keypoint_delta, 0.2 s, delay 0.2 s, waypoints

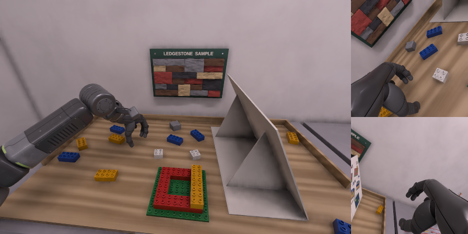R 378 68 260, 19 85 48, 33 -52 79, 51, tips 15 14 124, 24 79 125, 7 80 125, -10 40 66, -21 39 60. L -146 348 465, 0 100 1, -45 1 -89, 51, tips 15 -14 124, 24 -80 125, 6 -80 125, -10 -40 66, -22 -39 60. Base. Camera 426, -1 48 88, 100 1 0

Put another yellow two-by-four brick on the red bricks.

R492498498500501498502495505t500500500i499500500m500501500r500500499l501500500 L495501499497499496501499504t500500500i500499501m500499500r500500499l500500500 B496474537
